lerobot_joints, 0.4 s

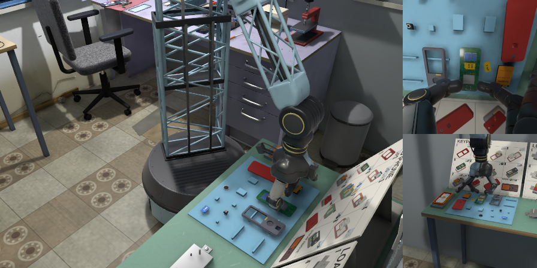R joints 12 80 25 75 131 -35 90, 815 43 39, 2 -2 -100, -58 81 -3, 27, tips 0 -26 158, 30 125 157, 0 24 160, -30 125 157. Torso joints 789. Camera 1421 -355 798, -77 20 -61, 26 97 0
{"j1.pos": 11.8, "j2.pos": 80.1, "j3.pos": 24.9, "j4.pos": 75.1, "j5.pos": 130.7, "j6.pos": -34.8, "j7.pos": 90.3, "grip.pos": 17, "thumb_x.pos": 0.0, "thumb_y.pos": -26.2, "thumb_z.pos": 158.0, "index_x.pos": 30.3, "index_y.pos": 124.8, "index_z.pos": 156.8, "middle_x.pos": 0.0, "middle_y.pos": 23.7, "middle_z.pos": 160.3, "ring_x.pos": -30.3, "ring_y.pos": 124.7, "ring_z.pos": 157.0, "t1.pos": 789.5}

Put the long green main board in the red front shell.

{"j1.pos": 12.1, "j2.pos": 82.4, "j3.pos": 25.7, "j4.pos": 72.5, "j5.pos": 131.2, "j6.pos": -35.9, "j7.pos": 89.1, "grip.pos": 17, "thumb_x.pos": 0.0, "thumb_y.pos": -25.9, "thumb_z.pos": 158.0, "index_x.pos": 30.3, "index_y.pos": 125.2, "index_z.pos": 157.0, "middle_x.pos": 0.0, "middle_y.pos": 23.5, "middle_z.pos": 160.6, "ring_x.pos": -30.3, "ring_y.pos": 124.7, "ring_z.pos": 157.2, "t1.pos": 789.5}
